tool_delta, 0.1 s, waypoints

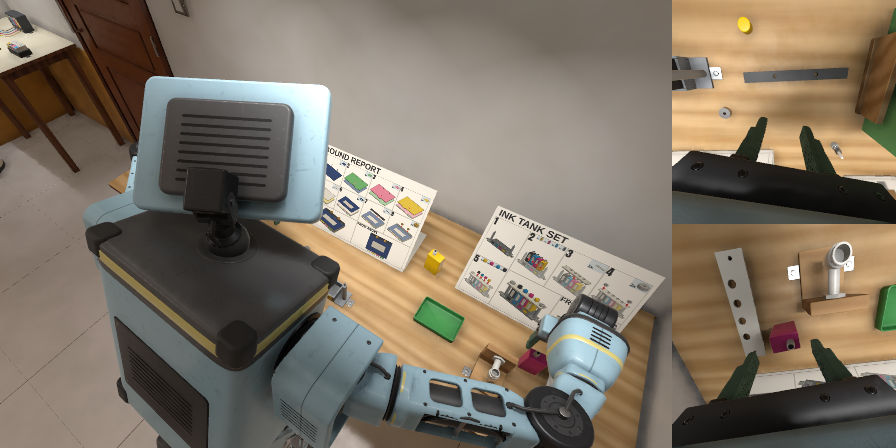R 531 912 325, 1 100 -1, -87 1 50, 72. L -223 925 791, 1 100 -1, -66 1 75, 46. Base. Camera 1037, 0 77 63, 100 1 0

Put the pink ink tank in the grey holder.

R500501500500500498497 L499500501500500499500 B500500500
